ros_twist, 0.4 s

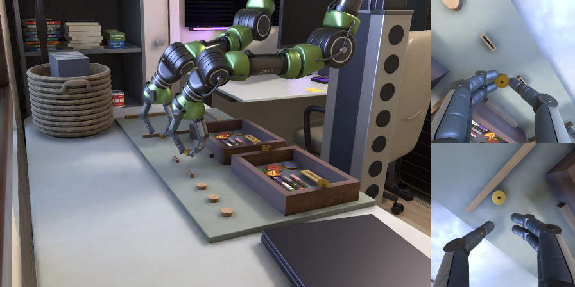R 624 -38 796, 0 0 -100, -81 59 0, 29, tips 0 -24 145, 12 22 146, -12 22 146. L 601 179 805, 0 0 -100, 73 -69 0, 16, tips 0 17 145, 12 -17 146, -12 -16 147. Base. Camera 942 1192 1196, -36 -87 -33, -93 38 2

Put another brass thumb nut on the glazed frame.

right_twist: {linear: {x: -0.029, y: -0.057, z: 0.004}, angular: {x: 0.00, y: 0.01, z: 0.62}}
right_gripper: {position: 0.031}
right_thumb: {thumb_x: 0.000, thumb_y: 0.000, thumb_z: 0.000}
right_index: {index_x: 0.000, index_y: 0.000, index_z: 0.000}
right_middle: {middle_x: 0.000, middle_y: 0.000, middle_z: 0.000}
left_twist: {linear: {x: 0.000, y: 0.000, z: 0.000}, angular: {x: 0.00, y: 0.00, z: 0.00}}
left_gripper: {position: 0.001}
left_thumb: {thumb_x: 0.000, thumb_y: 0.000, thumb_z: 0.000}
left_index: {index_x: 0.000, index_y: 0.000, index_z: 0.000}
left_middle: {middle_x: 0.000, middle_y: 0.000, middle_z: 0.000}
cmd_vel: {linear: {x: 0.000, y: 0.000}, angular: {z: 0.000}}
